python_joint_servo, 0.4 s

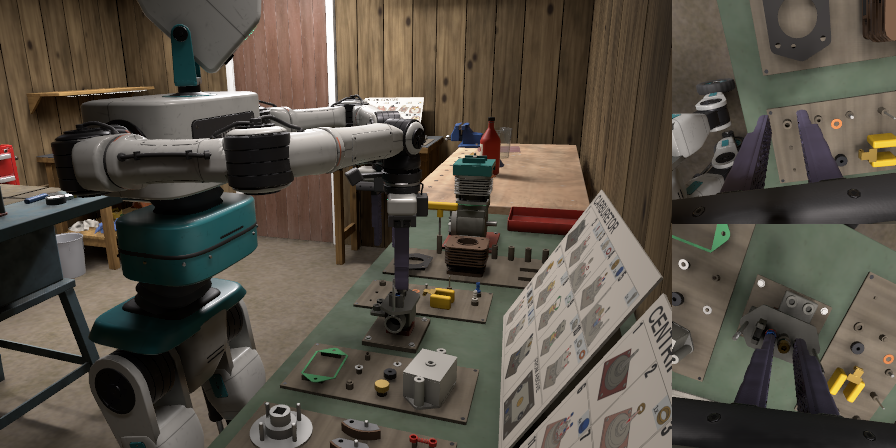R joints 93 5 -92 76 -86 89 -125, 474 32 103, 0 0 -100, -29 96 0, 21. L joints 91 64 -90 124 -89 90 -29, 372 264 96, 0 0 -100, 100 3 0, 30. Torso joints 391. Base. Camera 732 -863 480, -38 88 -28, 92 39 -3
right.servo_j([1.629, 0.083, -1.610, 1.332, -1.505, 1.551, -2.183])
right.gripper.move(0.021)
left.servo_j([1.591, 1.125, -1.574, 2.159, -1.554, 1.578, -0.512])
left.gripper.move(0.030)
torso.move(0.391)
base.move(0.000, 0.000, 0.000)

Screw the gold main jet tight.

right.servo_j([1.619, 0.083, -1.596, 1.331, -1.517, 1.561, -2.872])
right.gripper.move(0.007)
